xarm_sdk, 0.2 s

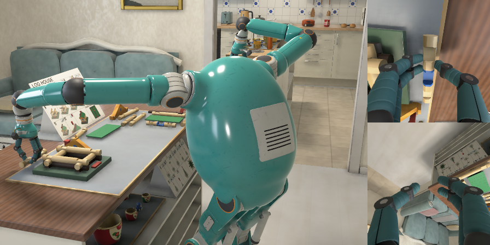R 405 -399 285, 27 -12 -95, 1 99 -12, 32, tips 0 -25 145, 12 24 147, -12 24 147. L 448 648 48, 0 1 -100, 79 62 1, 17, tips 0 18 145, 12 -17 146, -12 -17 147. Base. Camera -1129 1068 669, 77 -57 -30, -60 -80 -1
right.set_servo_cartesian([404.9, -398.8, 284.7, -172.9, 15.9, -178.8])
right.set_gripper_position(216)
right.move_thumb(0.0, -25.1, 145.4)
right.move_index(11.5, 24.1, 146.8)
right.move_middle(-11.5, 24.1, 146.8)
left.set_servo_cartesian([448.0, 648.5, 47.7, 179.6, -0.1, 128.1])
left.set_gripper_position(116)
left.move_thumb(0.0, 17.7, 145.1)
left.move_index(11.5, -16.8, 146.3)
left.move_middle(-11.5, -16.6, 146.9)
base.move(0.0, 0.0, 0.0)

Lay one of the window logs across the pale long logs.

right.set_servo_cartesian([404.6, -398.9, 284.8, -173.0, 15.9, -178.8])
right.move_thumb(0.0, -25.0, 145.4)
right.move_index(11.5, 24.0, 146.9)
right.move_middle(-11.5, 24.0, 146.9)
left.set_servo_cartesian([436.9, 638.4, 82.7, 179.6, -0.1, 128.2])
left.set_gripper_position(19)
left.move_thumb(0.0, 7.1, 140.6)
left.move_index(11.5, -8.8, 143.5)
left.move_middle(-11.5, -8.0, 144.4)
base.move(0.1, -0.1, 0.0)
